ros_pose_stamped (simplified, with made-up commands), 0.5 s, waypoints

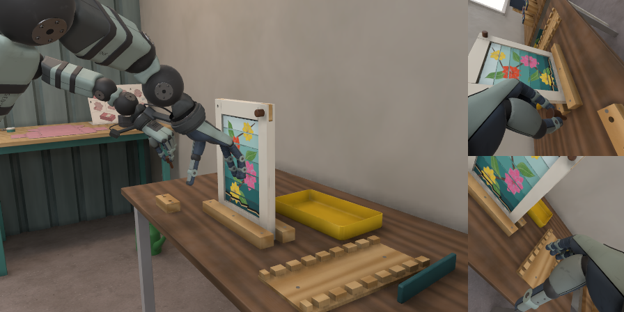R 501 -233 220, 0 0 -100, 100 0 0, 81, tips 13 -10 103, 18 89 104, 3 90 105, -11 90 102. L 575 210 168, 37 8 -93, -39 92 -8, 7, tips 14 -24 104, 14 -49 105, 6 -38 52, -8 -36 47. Base. Camera 163 -909 422, 48 85 -21, 87 -50 -3
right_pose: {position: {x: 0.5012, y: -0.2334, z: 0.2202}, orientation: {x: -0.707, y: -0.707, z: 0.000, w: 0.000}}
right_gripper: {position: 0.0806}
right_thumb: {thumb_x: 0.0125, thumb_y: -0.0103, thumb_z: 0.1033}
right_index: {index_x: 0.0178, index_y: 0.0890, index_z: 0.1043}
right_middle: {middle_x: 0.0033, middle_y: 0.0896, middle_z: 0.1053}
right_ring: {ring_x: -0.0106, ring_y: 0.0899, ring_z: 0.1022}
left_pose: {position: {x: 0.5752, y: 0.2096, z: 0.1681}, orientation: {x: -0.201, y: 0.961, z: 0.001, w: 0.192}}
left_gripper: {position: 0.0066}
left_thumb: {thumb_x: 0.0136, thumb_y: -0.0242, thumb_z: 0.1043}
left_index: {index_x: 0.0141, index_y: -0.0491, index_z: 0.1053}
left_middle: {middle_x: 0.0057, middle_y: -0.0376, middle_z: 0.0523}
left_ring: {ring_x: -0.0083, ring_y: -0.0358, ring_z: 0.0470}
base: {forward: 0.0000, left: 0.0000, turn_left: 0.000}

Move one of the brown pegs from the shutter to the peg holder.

right_pose: {position: {x: 0.5011, y: -0.2332, z: 0.2203}, orientation: {x: -0.707, y: -0.707, z: 0.001, w: 0.000}}
left_pose: {position: {x: 0.5737, y: 0.2273, z: 0.0952}, orientation: {x: -0.257, y: 0.966, z: 0.005, w: 0.000}}
left_gripper: {position: 0.0000}
left_thumb: {thumb_x: 0.0155, thumb_y: -0.0383, thumb_z: 0.1003}
left_index: {index_x: 0.0162, index_y: -0.0350, index_z: 0.0991}
left_middle: {middle_x: 0.0056, middle_y: -0.0377, middle_z: 0.0531}
left_ring: {ring_x: -0.0083, ring_y: -0.0359, ring_z: 0.0469}
